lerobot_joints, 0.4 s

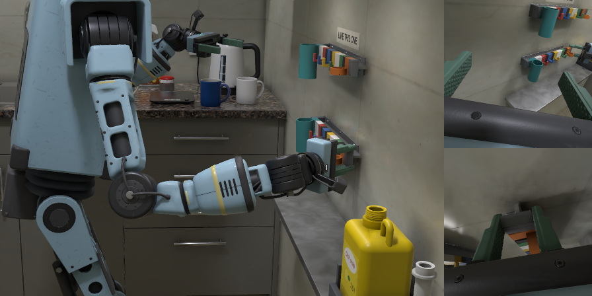R joints 12 21 20 98 93 -42 -157, 529 -391 190, 91 41 -1, -1 0 -100, 35. L joints 21 39 13 121 -82 58 -40, 456 264 370, 59 -80 -7, -80 -59 -9, 110. Torso joints 503. Base. Camera -166 -1626 572, 30 92 -25, 95 -30 2
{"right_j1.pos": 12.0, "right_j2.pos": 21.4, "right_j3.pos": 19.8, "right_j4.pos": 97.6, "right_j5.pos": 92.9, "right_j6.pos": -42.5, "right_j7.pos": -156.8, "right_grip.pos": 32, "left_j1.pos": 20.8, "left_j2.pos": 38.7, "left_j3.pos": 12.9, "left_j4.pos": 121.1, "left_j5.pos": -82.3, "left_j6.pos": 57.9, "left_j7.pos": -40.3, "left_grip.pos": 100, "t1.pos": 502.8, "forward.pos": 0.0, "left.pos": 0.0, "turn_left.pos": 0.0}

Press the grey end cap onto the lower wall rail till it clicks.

{"right_j1.pos": 12.3, "right_j2.pos": 20.6, "right_j3.pos": 17.9, "right_j4.pos": 98.7, "right_j5.pos": 90.7, "right_j6.pos": -41.3, "right_j7.pos": -155.4, "right_grip.pos": 0, "left_j1.pos": 20.8, "left_j2.pos": 38.6, "left_j3.pos": 13.0, "left_j4.pos": 120.7, "left_j5.pos": -82.0, "left_j6.pos": 58.0, "left_j7.pos": -40.6, "left_grip.pos": 100, "t1.pos": 502.8, "forward.pos": 0.0, "left.pos": -0.1, "turn_left.pos": 0.0}
